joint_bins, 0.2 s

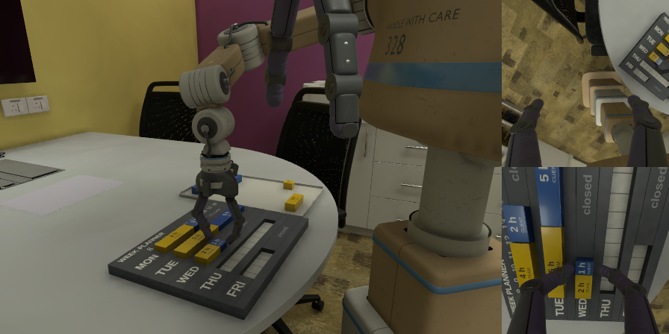R joints 76 19 -104 82 -70 -11 10, 388 -185 51, 0 0 -100, -79 62 0, 34, tips 0 -25 146, 0 25 147. L joints 128 25 -103 107 -84 33 -100, 359 199 369, 0 0 -100, 0 -100 0, 126, tips 0 75 146, 0 -74 147. Torso joints 544. Base. Camera 454 455 399, -20 -93 -30, -98 21 -1

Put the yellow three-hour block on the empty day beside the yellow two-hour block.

130 146 131 161 121 121 141 72 128 128 128 128 128 128 128 128 128 128 128 128 128 255 128 128 128 128 128 128 128 128 128 128
